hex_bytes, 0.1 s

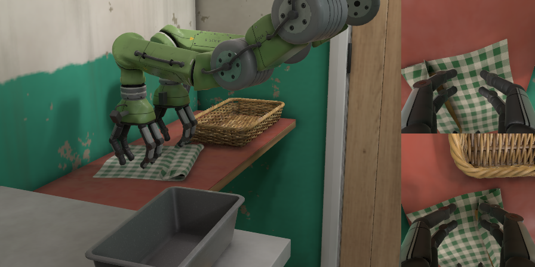R -80 420 1444, 1 100 -1, 89 -2 -45, 42, tips 18 -29 147, 18 29 147, -18 32 146, -18 -29 146. L -159 422 1286, 0 100 0, -89 0 45, 42, tips 18 29 146, 18 -28 147, -18 -29 146, -18 29 146. Base. Camera 452, -1 27 96, 100 2 0

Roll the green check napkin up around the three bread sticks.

8037037CA800800800AB28008008008008008008007EF8068008008007FB8F27D0800800800AB3800800800800800800800800800800800800800800800
